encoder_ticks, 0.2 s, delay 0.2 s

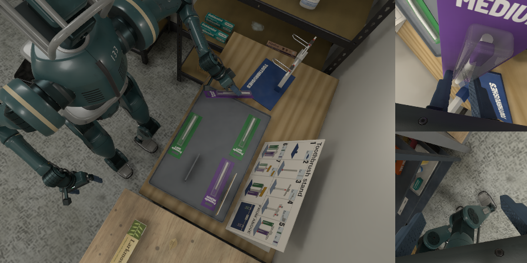R joints -52 18 15 122 -142 58 21, 165 -310 756, 26 19 -94, -45 -84 -30, 110. L joints -22 63 -1 125 13 -58 -74, 423 415 936, 70 24 -67, -67 56 -49, 25. Torso joints 477. Base. Camera 596 -206 2002, -16 31 -94, 78 62 7
1451,2254,2218,3440,430,2712,2288,110,1794,2764,2033,3467,2193,1388,1207,25,477,0,0,2048

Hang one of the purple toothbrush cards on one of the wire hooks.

1451,2254,2218,3440,430,2712,2289,110,1781,2677,2164,3457,2300,1338,1365,23,477,0,0,2048
